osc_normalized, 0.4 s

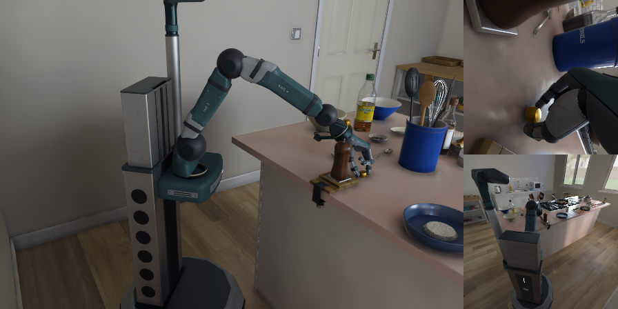R 675 -7 18, 28 -41 -87, 83 56 0, 17, tips 15 24 125, 15 68 126, 7 44 74. Base. Camera 457 -1208 578, -18 90 -41, 98 20 2

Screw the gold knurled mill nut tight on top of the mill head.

[0.000, 0.000, 0.000, 0.000, 0.000, 0.000, 1.00, 0.002, 0.036, -0.002, 0.002, -0.049, -0.001, 0.000, 0.000, 0.000, 0.000, 0.000, 0.000]
